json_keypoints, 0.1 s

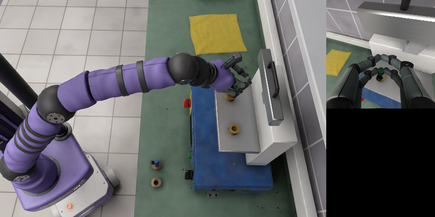R 317 714 396, 23 76 -60, 96 -29 0, 0, tips 18 -6 146, 18 8 146, -18 14 147, -18 -13 146. Camera 530 273 1077, -36 25 -90, 58 81 0
{"arm": {"points": [288.6, 622.8, 468.4, 307.0, 717.1, 395.8, 326.2, 711.2, 395.8], "thumb": [18.4, -5.5, 145.8], "index": [18.4, 7.5, 146.1], "middle": [-18.4, 13.7, 146.6], "ring": [-18.4, -12.5, 146.0]}}

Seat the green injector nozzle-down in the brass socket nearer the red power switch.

{"arm": {"points": [286.5, 623.5, 467.3, 304.2, 716.7, 393.1, 323.3, 710.9, 393.1], "thumb": [18.4, -2.8, 144.4], "index": [18.4, 4.6, 144.1], "middle": [-18.4, 9.5, 144.5], "ring": [-18.4, -7.9, 144.5]}}
